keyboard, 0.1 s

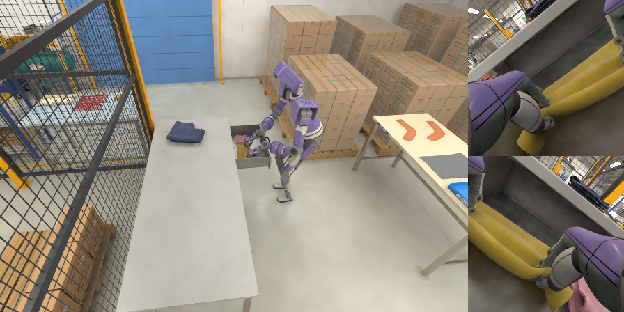R 142 1590 1874, -19 98 -4, -97 -20 -14, 4, tips 15 30 126, 25 48 125, 5 51 125, -12 48 122. L 163 1591 1700, -19 98 -1, 98 19 7, 6, tips 16 -36 125, 21 -56 125, 5 -57 124, -12 -53 122. Base. Camera 2262, 0 68 74, 100 -1 0

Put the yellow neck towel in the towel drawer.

R> d2 f1 w1 i1 l1 x4 thumb 0 -2 0 index 0 2 1 middle -1 2 0 ring 0 2 0 L> d3 w1 l1 x6 thumb -1 2 2 index 0 -1 1 middle 0 -1 1 ring 0 -2 0
